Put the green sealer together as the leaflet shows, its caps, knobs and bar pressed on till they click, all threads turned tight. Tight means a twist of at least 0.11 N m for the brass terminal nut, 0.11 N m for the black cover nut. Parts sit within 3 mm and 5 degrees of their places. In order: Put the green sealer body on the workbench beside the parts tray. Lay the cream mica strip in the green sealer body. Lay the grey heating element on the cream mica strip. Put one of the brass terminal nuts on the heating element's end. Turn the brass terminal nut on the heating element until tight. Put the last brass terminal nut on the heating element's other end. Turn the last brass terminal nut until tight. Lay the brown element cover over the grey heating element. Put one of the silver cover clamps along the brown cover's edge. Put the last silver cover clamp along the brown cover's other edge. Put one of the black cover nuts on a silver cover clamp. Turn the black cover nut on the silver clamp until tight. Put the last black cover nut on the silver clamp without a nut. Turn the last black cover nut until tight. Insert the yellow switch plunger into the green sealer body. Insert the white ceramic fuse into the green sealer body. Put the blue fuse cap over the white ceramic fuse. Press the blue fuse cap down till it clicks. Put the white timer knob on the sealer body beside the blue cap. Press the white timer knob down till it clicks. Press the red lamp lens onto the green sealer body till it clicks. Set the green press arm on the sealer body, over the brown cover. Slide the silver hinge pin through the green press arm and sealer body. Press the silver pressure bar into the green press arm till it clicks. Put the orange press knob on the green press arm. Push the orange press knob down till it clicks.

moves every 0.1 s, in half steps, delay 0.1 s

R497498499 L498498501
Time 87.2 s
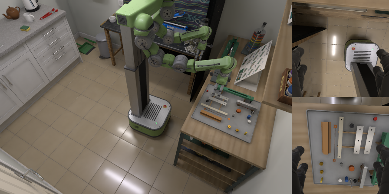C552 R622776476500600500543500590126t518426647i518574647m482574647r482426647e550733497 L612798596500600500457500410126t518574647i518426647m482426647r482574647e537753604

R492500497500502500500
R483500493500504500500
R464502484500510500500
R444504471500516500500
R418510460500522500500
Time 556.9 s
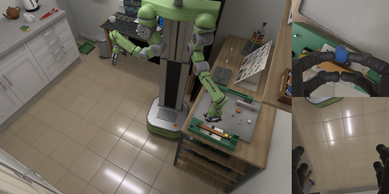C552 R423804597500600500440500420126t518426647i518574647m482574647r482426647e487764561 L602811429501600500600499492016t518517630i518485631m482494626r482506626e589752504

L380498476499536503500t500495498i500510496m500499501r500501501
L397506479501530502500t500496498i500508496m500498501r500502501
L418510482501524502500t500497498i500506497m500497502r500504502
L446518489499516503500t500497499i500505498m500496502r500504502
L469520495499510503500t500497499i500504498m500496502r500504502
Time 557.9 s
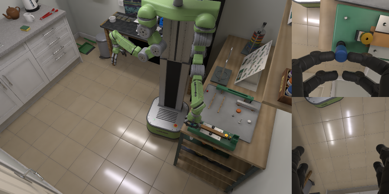C552 R423804597500600500440500420126t518426647i518574647m482574647r482426647e487764561 L573816422500600500593500463017t518517630i518484631m482490628r482510628e583753499

hold
Lt500495497i500509496
Lt500496498i500508497m500499501r500501501
Li500507497m500498501r500502501
Lt501497498m500497501r500503501
L503498501i500506497m500497501r500503501
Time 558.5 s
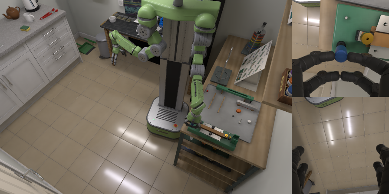C552 R423804597500600500440500420126t518426647i518574647m482574647r482426647e487764561 L573816423500600500593500463017t518517631i518484631m482491628r482509628e583753499

L504500503t500497499i500505498
L504500503t500496498i500507497m500501500r500499500
Lt500494497i500510495m500504498r500496498
Lt500492496i500511494m500505497r500495497
Li500511495m500504498r500496498
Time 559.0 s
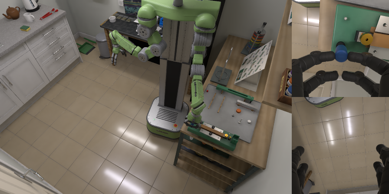C552 R423804597500600500440500420126t518426647i518574647m482574647r482426647e487764561 L573816423500600500593500463017t519517630i518485631m482492627r482508627e583753499

Lt500494497i500510496m500501500r500499500
Lt500495498i500509496m500499501r500501501
L500500500t500496498i500508496m500498501r500502501
L500504500i500506497m500497501r500503501
L500508500t500497499i500505498m500496502r500504502
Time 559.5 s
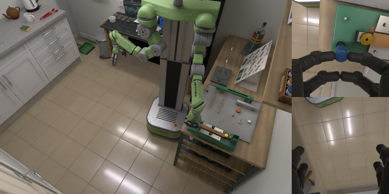C552 R423804597500600500440500420126t518426647i518574647m482574647r482426647e487764561 L573816422500600500593500463017t519517631i518484631m482492627r482508627e583753499

L500514500t500498499i500504498
L501516502t500497499i500505498
L501518502t500496498i500506497m500501500r500499500
L501516502t500494497i500508496m500503499r500497499
L501512502i500509496m500504498r500496498
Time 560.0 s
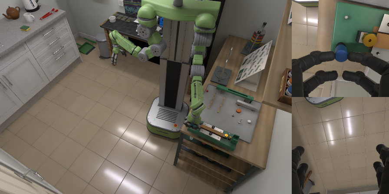C552 R423804597500600500440500420126t518426647i518574647m482574647r482426647e487764561 L573820423500600500593500463017t519518631i518484631m482489629r482511629e583755498

L502506499t500494497
Lm500501499r500499499
L501500502t500495497i500508496m500499500
Lt500496498i501507497m500498501r500502501
hold
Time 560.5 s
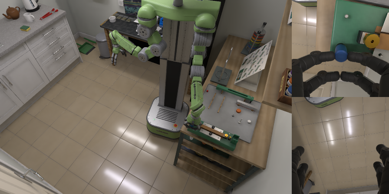C552 R423804597500600500440500420126t518426647i518574647m482574647r482426647e487764561 L573821422500600500593500463017t519517630i518484631m482491627r482508627e583755498

Lt500498499i500503498m500499500r500501500
Lt500499500i500501500m500501499r500499499
Lt500501500i500499500m500500499r500500499
Lt500502500i500499500m500499500r500501500
Lt500502499i500498499m500498500r500502500
Lt500502499i500498499m500497500r500503500
Lt500502500i500498500m500498500
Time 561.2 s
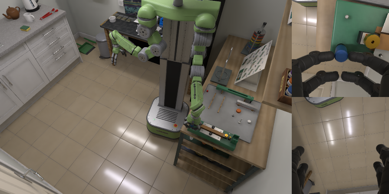C552 R423804597500600500440500420126t518426647i518574647m482574647r482426647e487764561 L573821422500600500593500463022t519520630i518482631m482489627r482511627e583755498

Lt500499500i500499500m500495501r500505501
L503498501t500499500i500499500m500494502r500507502
L503494501t500499500m500494503r500506503
L500492500t500498500i500502499m500498502r500502502
L500494500i500502500m500499502r500500502
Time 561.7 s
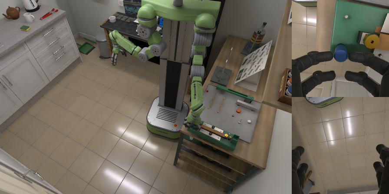C552 R423804597500600500440500420126t518426647i518574647m482574647r482426647e487764561 L573821422500600500593500463023t519519630i518481631m482483630r482518630e583755498

L500496500m500500501r500500501
L501496502
Lr500499500
Lt500491496i500514493m500514493r500486493
Lt500498500i500502500m500502500r500498500
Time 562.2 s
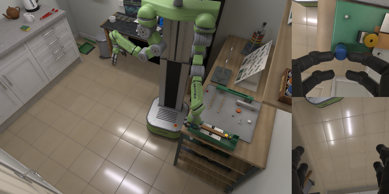C552 R423804597500600500440500420126t518426647i518574647m482574647r482426647e487764561 L573820422500600500593500463019t519518630i518483631m482483631r482517631e583755498

Lt500498499i500504498m500503498r500497498
L501502502t500497499i500505498m500499501r500501501
L503504501t500495498i500508497m500504499r500496499
L503510501m500505499r500495499
L501522502t500494497i500510496m500505498r500495498
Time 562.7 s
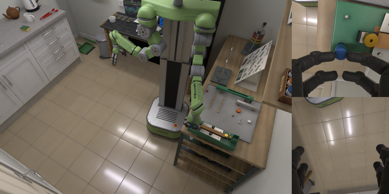C552 R423804597500600500440500420126t518426647i518574647m482574647r482426647e487764561 L573820422500600500593500463016t519516630i518484630m482490628r482510628e583755498

L501534502t500493497i500511496m500504498r500496498
L502544504r500497498
L501544502t500492499i500513497m500503499
L501546502i500514497m500504498r500496498
L501538502t500491500
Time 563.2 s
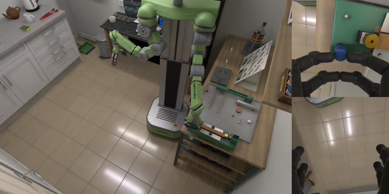C552 R423805598500600499440499420126t518426647i518574647m482574647r482426647e487764561 L573821422501600499593499463017t519516627i518483627m482493627r482506627e583755497

L501522502i500515497m500504497r500495497
L501508502t500490499i500516497m500505497
L499496503i500517495m500506496r500494496
L499492503t500495498i500509497m500503498r500497498
L501492502t500500498i500500498m500500501r500499500
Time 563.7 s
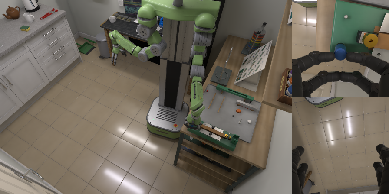C552 R423804597500600500440500420126t518426647i518574647m482574647r482426647e487764561 L573820422501600501593500463016t519516630i518484630m482493627r482506626e583755498

Lt500499497i500500497m500501500
Lt500500498i500499498m500499500r500501500
Lt500504500i500495500m500494501r500507501
Lt500505502i500494502m500489502r500511502
Li500496502m500489503r500511503
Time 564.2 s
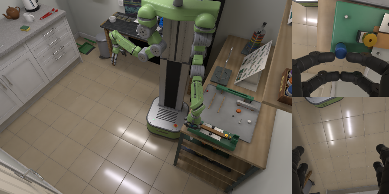C552 R423804597500600500440500420126t518426647i518574647m482574647r482426647e487764561 L573819422500600500593500463020t519517628i518482628m482490628r482510627e583755498

Lt500501502i500499502
Li500501501
Lm500498501r500502501
L501502502t500501500i500499500m500498500r500503500
L501508502i500499500m500498500r500502500
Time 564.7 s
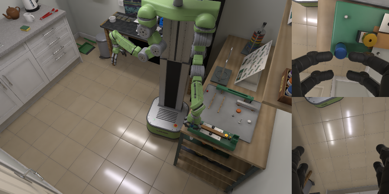C552 R423804597500600500440500420126t518426647i518574647m482574647r482426647e487764561 L573820422500600500593500463025t519520630i518479630m482480630r482520630e583755498

L501510502t499500500i500500501m500499500r500501500
L500510500i500501500
L500508500m500501500
L501504502
hold
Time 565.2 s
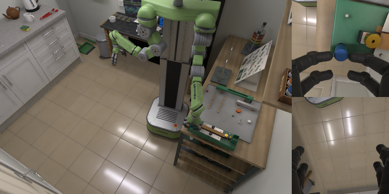C552 R423804597500600500440500420126t518426647i518574647m482574647r482426647e487764561 L573822422500600500593500463024t518520630i518480630m482480630r482521630e583756498

Lt501498500i500503500m500502500r500498500
Lt501498500i500504499m500504499r500496499
Lt500491496i500514493m500514493r500486493
Lt500499500i500502500m500502500r500498500
Lt500495497i500509496m500507497r500493497
Lt500491495i500515492m500509496r500491496
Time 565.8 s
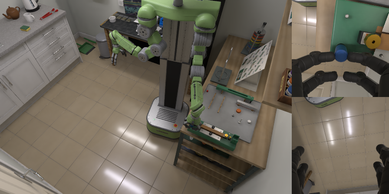C552 R423804597500600500440500420126t518426647i518574647m482574647r482426647e487764561 L573822422500600500593500463018t518518630i518484630m482488628r482513628e583756498

Lt500489494i500517490m500512493r500488493
Lt500487492i500521487m500513492r500487492
Lt500487492m500510494r500490494
Li500521486
Li500521487m500509494r500491495
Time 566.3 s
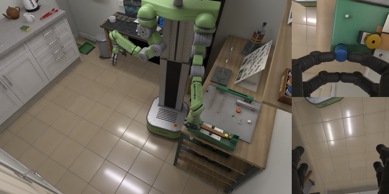C552 R423804597500600500440500420126t518426647i518574647m482574647r482426647e487764561 L573822422500600500593500463016t519516630i518484630m482494625r482507625e583756498

L501498502t500488493i500520488m500508495r500492495
L501496502t500489493i500518489m500507496r500493496
L501494502t500490494i500517490m500506497r500495497
L501492502t500491495i500516491m500504498r500496498
Li500515492
Lt500492495i500514492m500503498r500497498
Lt500493495i500513492m500502499r500498499
Li500512493m500501499r500499499
Lt500495497i500509495r500499500
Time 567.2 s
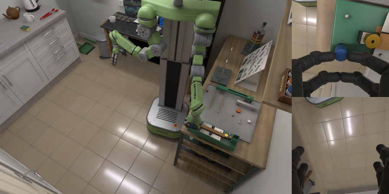C552 R423804597500600500440500420126t518426647i518574647m482574647r482426647e487764561 L573821422500600500593500463016t519517630i518484630m482494625r482507625e583755498

Lt500498499i500503499m500501500
Lt500501500i500499500m500499500r500501500
Lt500501500
Lt500502500i500498500m500498500r500502500
Lt500502500i500498500m500497500r500503500
Lt500505500i500494500m500492502r500508502
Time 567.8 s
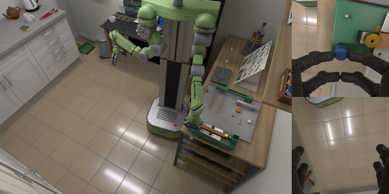C552 R423804597500600500440500420126t518426647i518574647m482574647r482426647e487764561 L573821422500600500593500463021t519519630i518482631m482492626r482509625e583755498

Lt500503500i500496500m500490503r500510503
Lt499502500i500498500m500490504r500509504
Lt499500500m500493503r500506503
Lr500504502
Lm500498501
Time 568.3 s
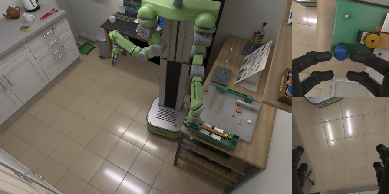C552 R423804597500600500440500420126t518426647i518574647m482574647r482426647e487764561 L573821422500600500593500463028t518522630i518478631m482480630r482520630e583755498

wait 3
L503492501m500499500
L504484503500498500500e501500502
L512476503500492500500e504498503
L525472506500482500500i500499500m500499500r500501500
L546476509500466500500
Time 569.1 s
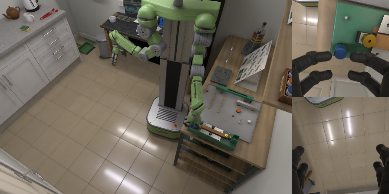C552 R423804597500600500440500420126t518426647i518574647m482574647r482426647e487764561 L575817423500600500595500469028t518522630i518478631m482478630r482521630e584754499

L570486515500450500500t500501500m500499500r500502500
L588494517500434500500
L603500519500424500500i500499500m500499500
L610504520500420500500
L611504524500418500500t500501500i500498500m500498500r500501500
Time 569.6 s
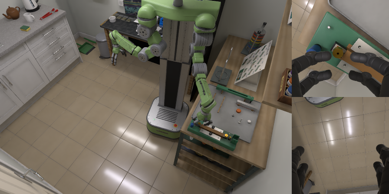C552 R423804597500600500440500420126t518426647i518574647m482574647r482426647e487764561 L595815426500600500598500520030t518523630i518477631m482477630r482523630e589753503

L611504522502416499500i500499500
L612506521501416497500t500501500i500499500r500501500
L612506521501418497500i500499500
L612506521499418498500
L612506521499416498500
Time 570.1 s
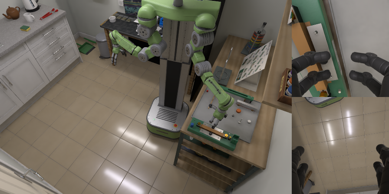C552 R423804597500600500440500420126t518426647i518574647m482574647r482426647e487764561 L627817433499600500552500585032t518524630i518476631m482476630r482524630e596751503

L612506521499416498500
L611506522502416499500
L611506522502418499500
L612504521499418498500
L612506521499416498500
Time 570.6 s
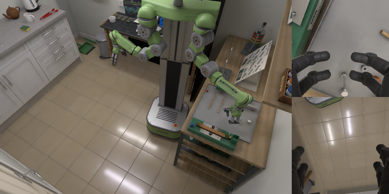C552 R423804597500600500440500420126t518426647i518574647m482574647r482426647e487764561 L656819438499600500479500598033t518524630i518475631m482476630r482524630e609748498

L610508520499416498500
L605512520501420497500
L598520519501426497500
L588530517499434498500
L570538513499448498500
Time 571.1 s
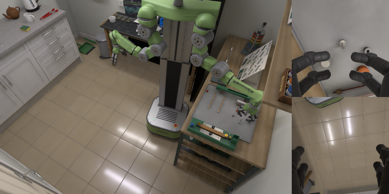C552 R424804597500600500440500420126t518426647i518574647m482574647r482426647e487764561 L680823443499600500425499566033t518524630i518475631m482476630r482524630e626745492

L554538510499460498500
L534530506501474497500
L517520503501486497500
L505508502499494498500
hold
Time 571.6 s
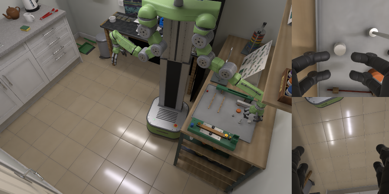C552 R424804597500600500440500420126t518426647i518574647m482574647r482426647e487764561 L691831445499600501409499542033t518524630i518475631m482476630r482524630e633744490

L498498501
hold
hold
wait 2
L496498500
hold
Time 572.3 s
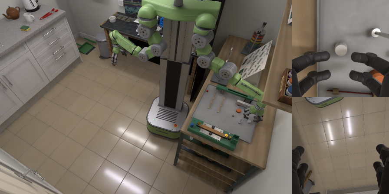C552 R424804597500600500440500420126t518426647i518574647m482574647r482426647e487764561 L691831445500600500409500543033t518524630i518475631m482476630r482524630e633745490

hold
hold
L501502502
L501508502e498510501
Re500500500 L498514501e498518501
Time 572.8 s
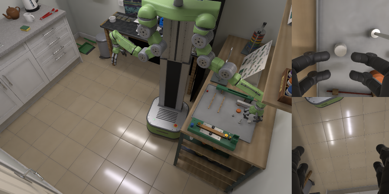C552 R424804597500600500440500420126t518426647i518574647m482574647r482426647e487764561 L691832445500600500409500543033t518524630i518475631m482476630r482524630e633745490

L496520502
L498520501
L499520503
L501514502
L501508502
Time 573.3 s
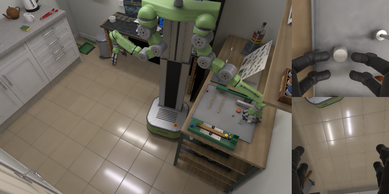C552 R424804597500600500440500420126t518426647i518574647m482574647r482426647e487764561 L691837445499600500409499543033t518524630i518475631m482476630r482524630e634748489

hold
L498500501
hold
Lt500495500i500505500m500505500r500495500
hold
Li500505500m500505500
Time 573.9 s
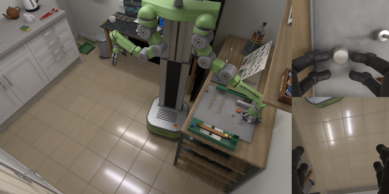C552 R424804597500600500440500420126t518426647i518574647m482574647r482426647e487764561 L691837445500600500410500543025t518520630i518479631m482479630r482520630e634748489

Lt500498500i500505500m500505500r500495500
Lt500498500i500504500m500504500
hold
Lt500499499i500505497m500504498r500497498
Lt500496497i500510494m500508495r500492495
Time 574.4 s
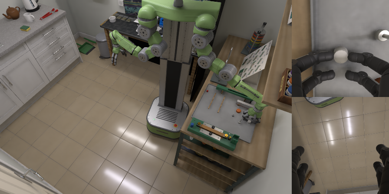C552 R424804597500600500440500420126t518426647i518574647m482574647r482426647e487764561 L691837445500600500410500543020t518519630i518483630m482485629r482515629e634748489

Lt500493495i500514492m500512493r500488493
hold
Lt500489495i500515493m500508497r500492497
Lm500504500r500496500
Lt501491496i500514494m500503500r500497500
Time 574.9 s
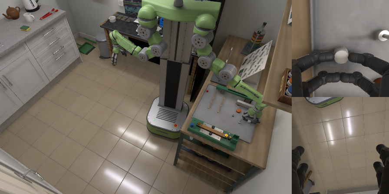C552 R424804597500600500440500420126t518426647i518574647m482574647r482426647e487764561 L691837445500600500410500543020t518519630i518483630m482494626r482507625e634748489

Lt501493497i500511496m500500501r500500501
Lt500495498i500509497m500498502r500502502
Lt500496498i500506497m500496502r500504502
L498498501t500497499i500505498m500495502r500505502
L498494501i500504498
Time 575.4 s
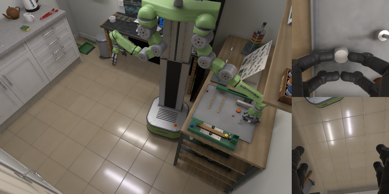C552 R424804597500600500440500420126t518426647i518574647m482574647r482426647e487764561 L691837445500600500409500543020t519519631i518483631m482490628r482511628e634748489

L498488501t500498499m500497501r500503501
L499480503m500498501r500502501
L499470503i500503499m500498501r500502501
L499458503t500498499
L498446501
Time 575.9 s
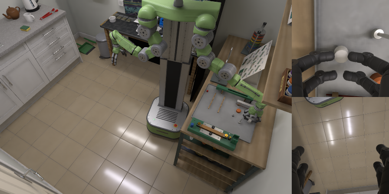C552 R424804597500600500440500420126t518426647i518574647m482574647r482426647e487764561 L691831445500600500410500543020t519519631i518483631m482487630r482513629e632747490

L498440501
L498442501
L498452501
L498468501
L500482500
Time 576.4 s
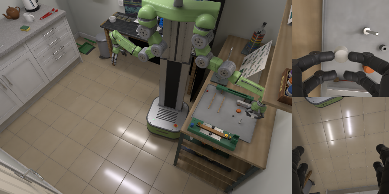C552 R424804597500600500440500420126t518426647i518574647m482574647r482426647e487764561 L691819445500600500409500543020t519519631i518483631m482487630r482514629e631742491

L499492503
hold
hold
L500498500
hold
hold
